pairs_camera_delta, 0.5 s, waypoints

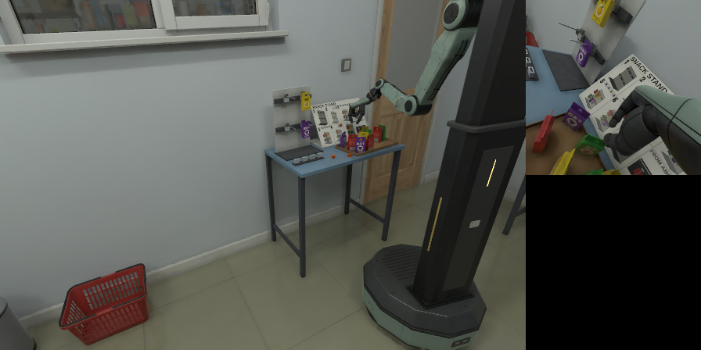R 606 -355 1719, 0 89 46, -83 -26 50, 5, tips 19 39 148, 21 74 150, 8 52 90, -13 49 80. Base. Camera 622, -8 -90 -43

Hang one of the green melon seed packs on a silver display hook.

position x=+3 y=+45 z=+20 rotation rx=+0.5 ry=+1.1 rz=+0.9 thumb thumb_x=+0 thumb_y=+1 thumb_z=+0 index index_x=+0 index_y=-2 index_z=+0 middle middle_x=+0 middle_y=+0 middle_z=+0 ring ring_x=+0 ring_y=-1 ring_z=+1
